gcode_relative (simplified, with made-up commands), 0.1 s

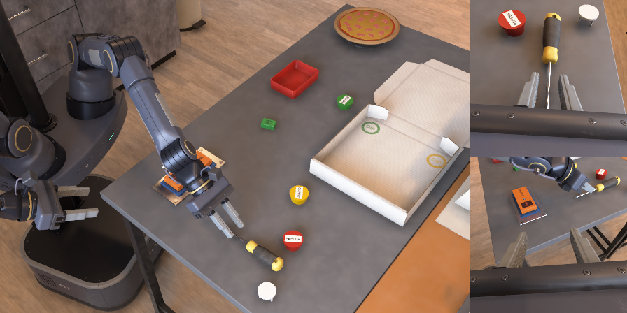R 411 -318 161, 57 68 -47, 77 -64 0, 60. L 714 -185 37, 72 -25 -64, -32 -95 0, 28. Camera 1039 -834 1085, -29 61 -74, 92 39 -4

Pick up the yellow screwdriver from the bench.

T2 G91 G1 X5.7 Y-1.8 Z-5.2
